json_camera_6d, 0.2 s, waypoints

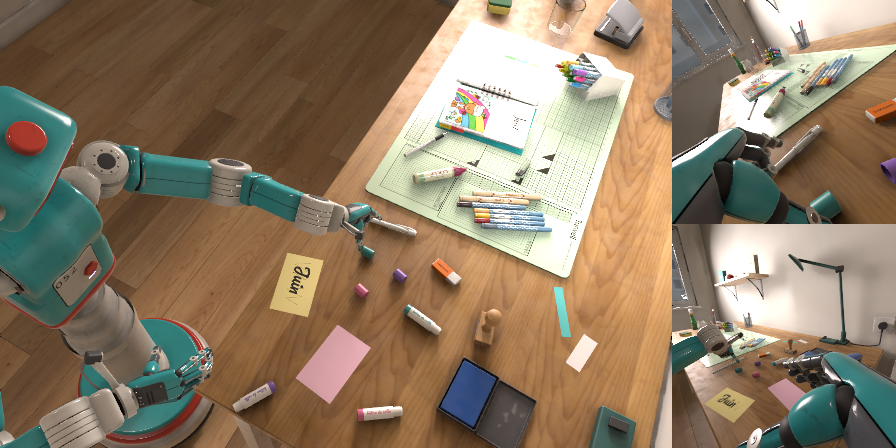R -220 183 763, 17 -43 88, 98 3 -18, 63, tips 10 -8 81, 14 69 82, 3 70 83, -8 70 80, -19 69 68. L 67 16 1047, 40 63 66, -52 75 -40, 47, tips 10 8 81, 10 -69 82, 4 -29 50, -7 -26 44, -15 -25 40. Camera 948, 3 -55 -83
{"right": {"position": [-0.220, 0.183, 0.763], "rotation": [-0.049, -0.900, -0.432, 0.983, 0.032, -0.178], "gripper": 0.063, "thumb": [0.010, -0.008, 0.081], "index": [0.014, 0.069, 0.082], "middle": [0.003, 0.070, 0.083], "ring": [-0.008, 0.070, 0.080], "little": [-0.019, 0.069, 0.068]}, "left": {"position": [0.067, 0.016, 1.047], "rotation": [0.755, 0.186, -0.628, -0.521, 0.752, -0.404], "gripper": 0.047, "thumb": [0.010, 0.008, 0.081], "index": [0.010, -0.069, 0.082], "middle": [0.004, -0.029, 0.050], "ring": [-0.007, -0.026, 0.044], "little": [-0.015, -0.025, 0.040]}}

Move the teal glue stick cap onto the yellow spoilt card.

{"right": {"position": [-0.220, 0.183, 0.763], "rotation": [-0.050, -0.900, -0.433, 0.983, 0.032, -0.180], "gripper": 0.063, "thumb": [0.010, -0.008, 0.081], "index": [0.014, 0.069, 0.082], "middle": [0.003, 0.070, 0.083], "ring": [-0.008, 0.070, 0.080], "little": [-0.019, 0.069, 0.068]}, "left": {"position": [0.066, 0.027, 1.047], "rotation": [0.749, 0.223, -0.624, -0.537, 0.755, -0.375], "gripper": 0.047, "thumb": [0.010, 0.008, 0.081], "index": [0.010, -0.069, 0.082], "middle": [0.004, -0.029, 0.050], "ring": [-0.007, -0.026, 0.044], "little": [-0.014, -0.025, 0.040]}}
